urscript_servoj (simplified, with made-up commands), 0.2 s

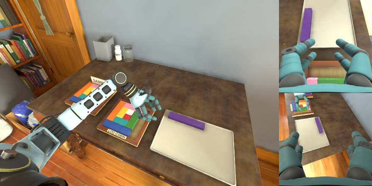R joints 59 60 -24 87 -70 88 -142, 535 -284 344, 32 73 -61, 94 -30 14, 112, tips 19 -66 131, 19 66 131, -19 66 131, -19 -66 131. L joints 31 38 -24 92 88 -83 23, 508 150 100, 6 -73 -69, -100 -1 -8, 44, tips 19 30 131, 19 -30 131, -19 -31 131, -19 30 131. Torso joints 656. Base. Camera 129 36 582, 66 32 -67, 44 -90 0
right: servoj([1.0250, 1.0554, -0.4257, 1.5254, -1.2199, 1.5444, -2.4750])
right: rq_move(0)
right: set_thumb([0.019, -0.066, 0.131])
right: set_index([0.019, 0.066, 0.131])
right: set_middle([-0.019, 0.066, 0.131])
right: set_ring([-0.019, -0.066, 0.131])
left: servoj([0.5420, 0.6716, -0.4232, 1.6077, 1.5336, -1.4532, 0.4062])
left: rq_move(154)
left: set_thumb([0.019, 0.030, 0.131])
left: set_index([0.019, -0.030, 0.131])
left: set_middle([-0.019, -0.031, 0.131])
left: set_ring([-0.019, 0.030, 0.131])
set_torso([0.656])
set_base([0.000, 0.000, 0.0000])

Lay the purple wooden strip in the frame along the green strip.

right: servoj([1.0239, 1.0558, -0.4247, 1.5250, -1.2181, 1.5444, -2.4762])
left: servoj([0.7332, 0.4661, -0.5485, 1.3795, 1.4359, -1.4356, 0.4449])
left: rq_move(155)
set_base([0.000, 0.000, -0.0001])
